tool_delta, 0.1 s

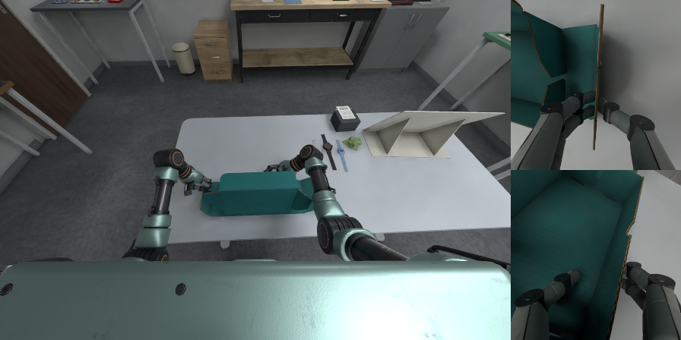R 68 714 398, -65 75 -6, -41 -28 87, 43, tips 0 -30 145, 12 31 146, -12 31 147. L -221 682 338, 28 96 1, -96 28 -4, 0, tips 0 7 145, 12 -6 146, -12 -6 146. Base. Head 0 57. Camera 741, 0 84 54, 100 0 0

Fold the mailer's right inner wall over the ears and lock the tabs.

R496494513499500499511t500488503i500496499m500501500 L498496496499500500501t500475484i500521489m500522488 B500500500
